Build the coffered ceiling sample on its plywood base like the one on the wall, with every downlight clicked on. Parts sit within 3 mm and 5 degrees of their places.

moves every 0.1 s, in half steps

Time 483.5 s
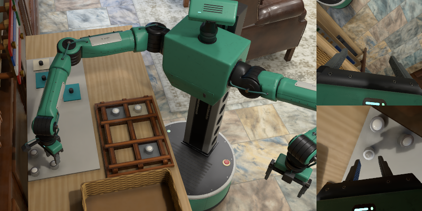C547 R405840479501600501424500565046e417768570 L621787421500600500583500444110e691748481

hold
hold
hold
R499510503
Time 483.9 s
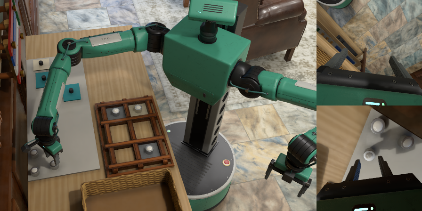C547 R404840478500600500424500565046e417768570 L621787421500600500583500444110e691748481

R499524503
R499536503
R501538502
R501534502501500502500
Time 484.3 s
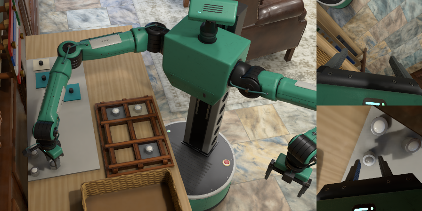C547 R404847478500600500424500565046e417771569 L621787421500600500583500444110e691748481

R501526502
R501518502
R499510503
hold
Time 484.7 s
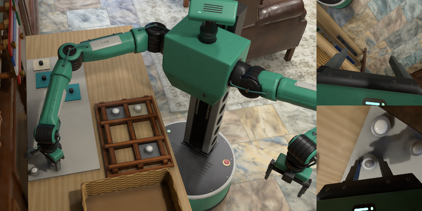C547 R404851478499600501424499565046e418773568 L621787421500600500583500444110e691748481

hold
R501498502500500500460
R501498502500500500460e502496493
R501498502500500500462e504498492
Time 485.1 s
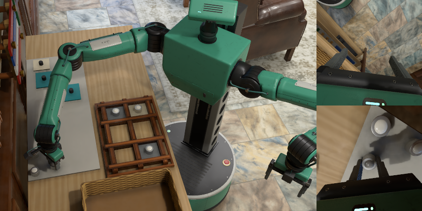C547 R404851478499600501424499565034e418773568 L621787421500600500583500444110e691748481

Re505496494
R499496504
R499482504
R500466506
